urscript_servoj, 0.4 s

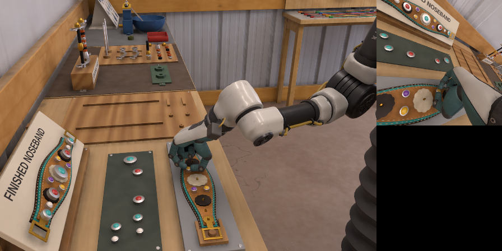R joints -5 16 100 -17 -74 61, 391 -399 17, 2 -2 -100, 58 -81 3, 3, tips 18 34 106, 18 57 108, 6 45 63, -11 43 56, -22 42 51. Torso joints 434. Base. Camera 749 207 498, -45 -77 -46, -86 51 0
servoj([-0.0927, 0.2766, 1.7530, -0.3040, -1.2873, 1.0596])
rq_move(248)
set_thumb([0.018, 0.034, 0.106])
set_index([0.018, 0.057, 0.108])
set_middle([0.006, 0.045, 0.063])
set_ring([-0.011, 0.043, 0.056])
set_little([-0.022, 0.042, 0.051])
set_torso([0.434])
set_base([0.000, 0.000, 0.0000])

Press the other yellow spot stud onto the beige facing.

servoj([-0.0953, 0.2742, 1.7538, -0.3087, -1.2895, 1.0593])
rq_move(246)
set_thumb([0.018, 0.031, 0.107])
set_index([0.018, 0.059, 0.109])
set_base([0.000, 0.000, -0.0004])
